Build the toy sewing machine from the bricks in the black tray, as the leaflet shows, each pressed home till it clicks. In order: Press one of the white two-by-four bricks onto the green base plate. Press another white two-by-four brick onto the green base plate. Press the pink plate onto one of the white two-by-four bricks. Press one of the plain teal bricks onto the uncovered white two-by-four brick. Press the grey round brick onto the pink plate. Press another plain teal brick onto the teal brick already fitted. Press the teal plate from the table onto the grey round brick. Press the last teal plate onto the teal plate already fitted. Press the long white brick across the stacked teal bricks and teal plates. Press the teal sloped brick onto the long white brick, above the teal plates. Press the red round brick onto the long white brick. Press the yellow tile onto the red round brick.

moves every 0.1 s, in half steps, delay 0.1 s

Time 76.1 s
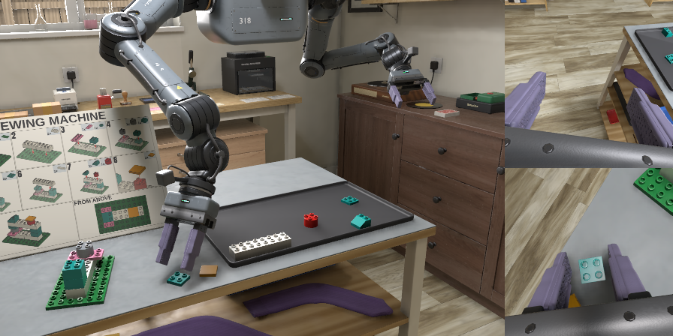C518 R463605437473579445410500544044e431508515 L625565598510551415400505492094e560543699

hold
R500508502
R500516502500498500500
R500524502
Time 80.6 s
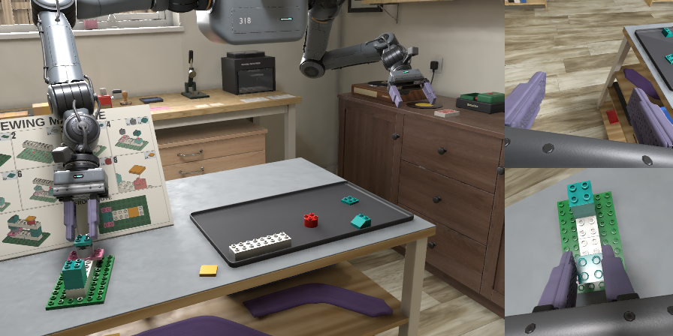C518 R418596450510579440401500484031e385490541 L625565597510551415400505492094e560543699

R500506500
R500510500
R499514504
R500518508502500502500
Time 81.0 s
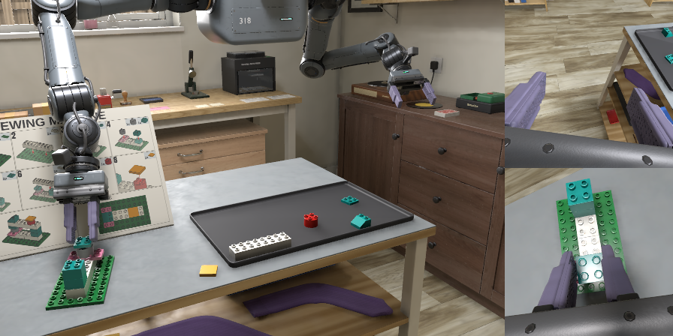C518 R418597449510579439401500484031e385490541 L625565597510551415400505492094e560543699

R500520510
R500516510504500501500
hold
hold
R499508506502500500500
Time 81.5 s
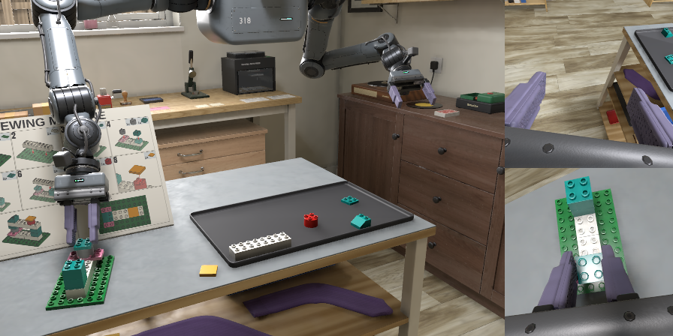C518 R418598449510579439401500484031e386491541 L625565597510551415400505492094e560543699

R500502502500500500513
hold
R500502500
hold
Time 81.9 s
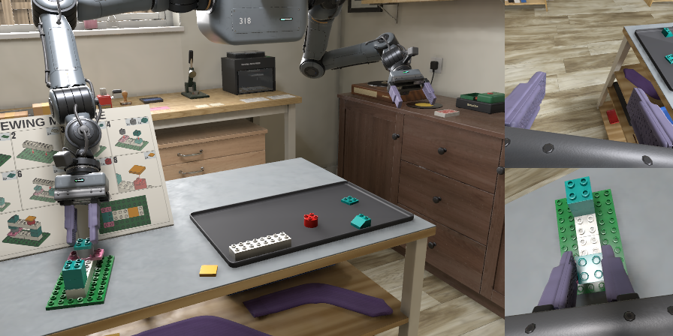C518 R418598450510579439401500484031e386491541 L625565597510551415400505492094e560543699

hold
hold
R498496500
R500490500
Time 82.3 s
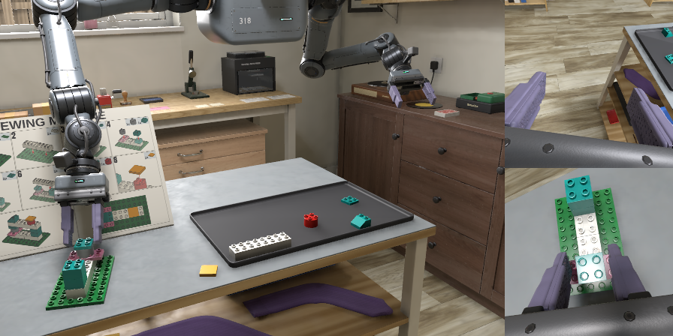C518 R418599450510579439401500484044e386491540 L625564597510551415400505492094e560543699

R500484500
R500478500
R502474502
R513474506
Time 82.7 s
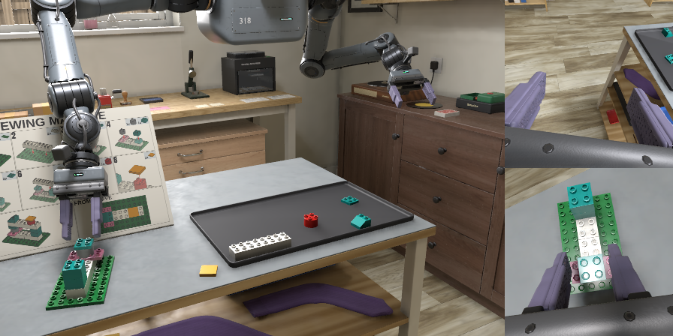C518 R418594450510579439401500484044e384489542 L625564597510551415400505492094e560543699

R529478513500498500500
R552482524500494500500
R570488535500492500500
R586492542498492498500
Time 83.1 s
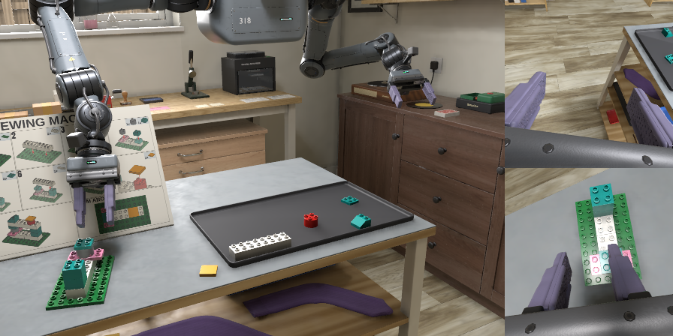C518 R426590454511579440402500481044e383487544 L625565597510551415400505492094e560543699

R595496546498492498500e508502488
R599498548500492500500e513502481
R599498546500492500500e518508476
R597502548498490500500e521512473
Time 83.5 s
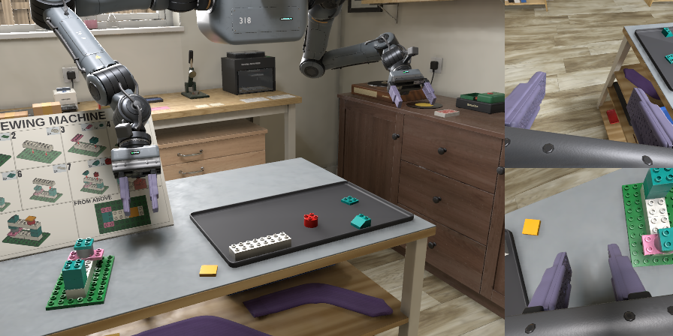C518 R447589464515578440403500475044e384488542 L625564597510551415400505492094e560543699

R599502548498490498500
R599500548500492498500
R597500548500492500500
R597500548498490500500
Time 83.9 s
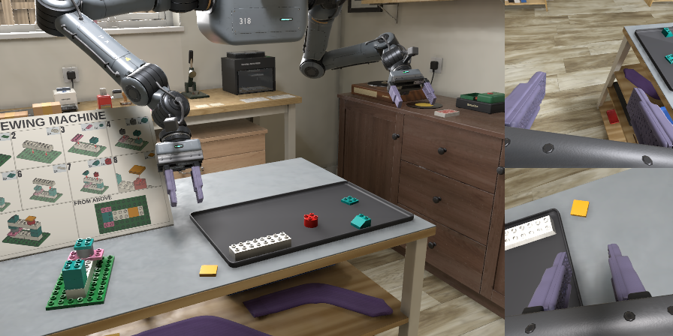C518 R468589475520577440405500469044e390491535 L625564597510551415400505492094e560543699

R599500548498490498500
R599500548500492498500
R597500548500492500500e562522455
R597500546498490500500
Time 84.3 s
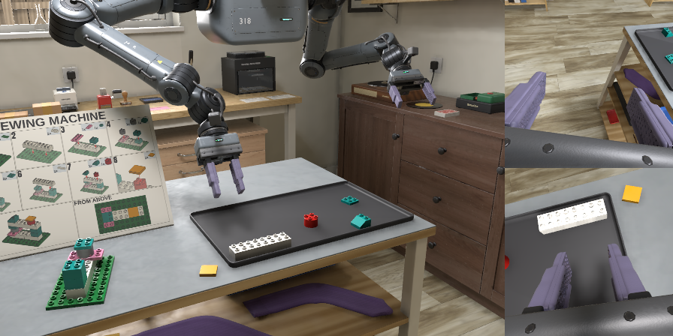C518 R490589486524577441407500463044e400497527 L625565597510551415400505492094e560543699

R599500548498490500500
R598502550500492500500
R599500548500492498500
R597506548500490498500
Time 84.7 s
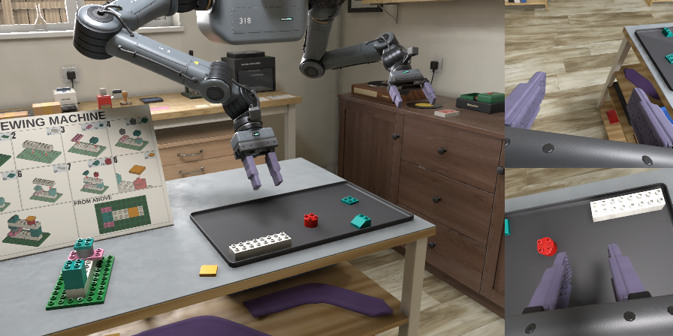C518 R511589496528576441410500456044e416504519 L625565597510551415400505492094e560543699

R597514548500490500500
R597520548498492500500
R599522548498492498500e597538495
R597524548500490498500
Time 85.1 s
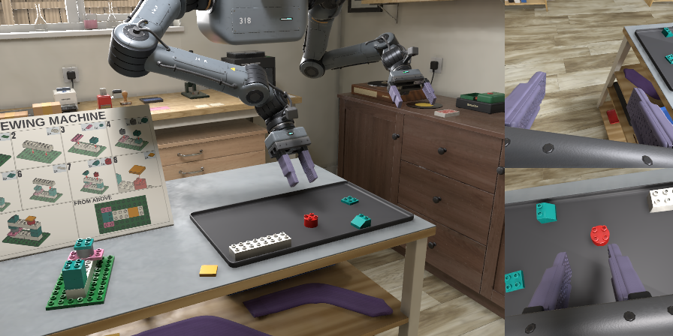C518 R533592507533575443413500450044e435514516 L625565597510551415400505492094e560543699

R597526546500490500500
R589528546500492500500
R580526541500494498500
R563524532500494498500
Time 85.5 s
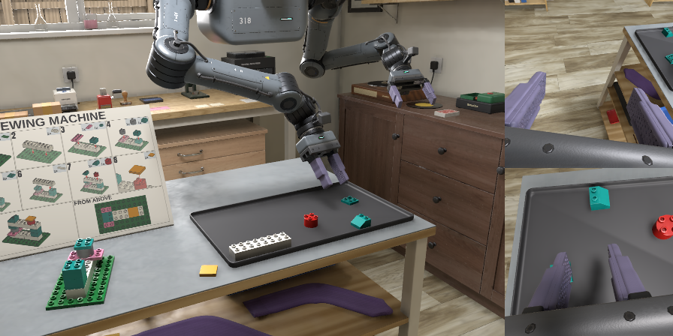C518 R553598517537575445417500445044e456521518 L625564597510551415400505492094e560543699

R547522523498494500500
R529520515
R516516509
R507508503
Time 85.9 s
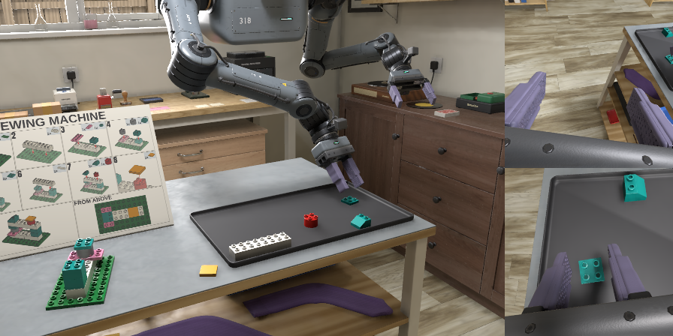C518 R562603522538574445418500442044e467524521 L625564597510551415400505492094e560543699

hold
hold
R498500498
hold
R498506498
